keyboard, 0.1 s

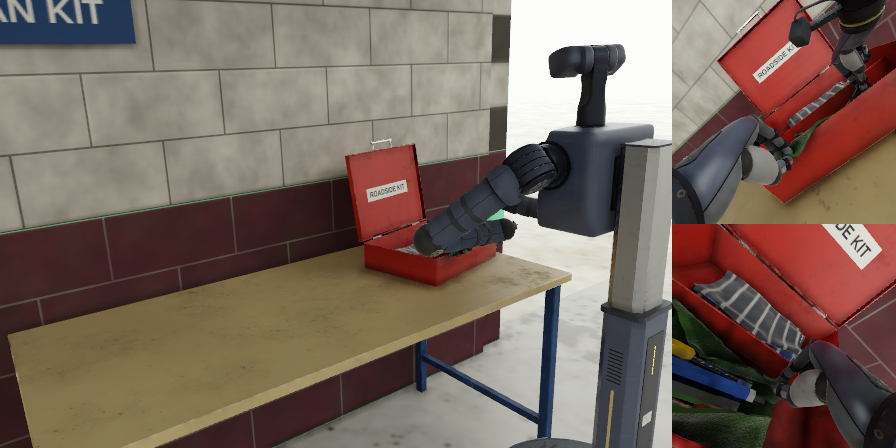R 457 628 2025, -4 100 5, -72 -6 69, 0, tips 15 39 125, 16 54 126, 7 45 63, -10 43 56, -22 41 51. L 395 591 1786, -31 88 37, 57 48 -67, 0, tips 16 -45 122, 20 -58 125, 4 -56 124, -13 -53 122, -28 -54 109. Base. Camera 697, -1 25 97, 100 4 0

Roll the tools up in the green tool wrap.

R> d1 r3 l1
